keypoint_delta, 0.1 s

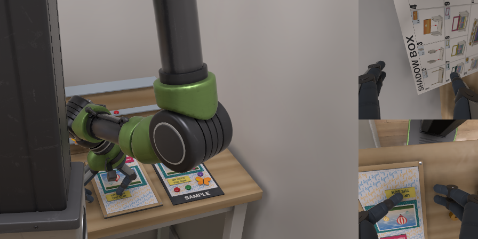R -143 727 838, -8 100 -3, -92 -8 -37, 57, tips 0 -38 135, 12 36 136, -12 36 136. L -709 455 1053, -31 71 63, 1 66 -75, 126, tips 0 75 145, 12 -74 147, -12 -74 147. Camera 740, 3 51 86, 100 -5 0

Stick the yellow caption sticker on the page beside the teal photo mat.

R501486500495501498503501501t500501500i500500500m500500500 L500500500
